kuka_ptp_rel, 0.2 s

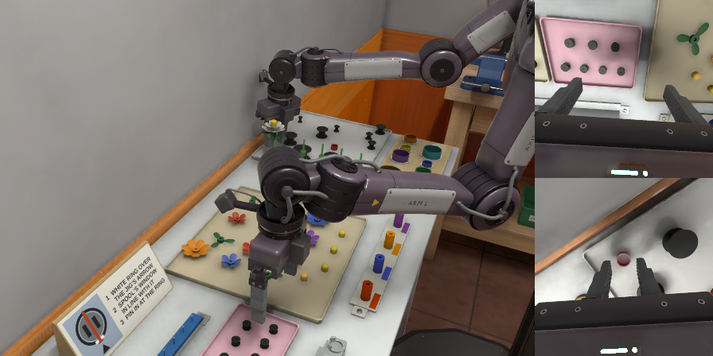R joints 40 -8 -15 46 4 -82 40, 640 -85 45, 9 -4 -99, -44 -90 0, 33. L joints 7 1 45 101 -14 -107 -31, 380 482 91, 0 0 -100, 0 -100 0, 110. Torso joints 793. Base. Camera 149 1059 662, 35 -79 -51, -90 -43 5

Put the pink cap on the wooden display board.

R: PTP_REL {A1 0.51, A2 -0.14, A3 0.19, A4 -1.78, A5 -0.06, A6 1.26, A7 -0.01}
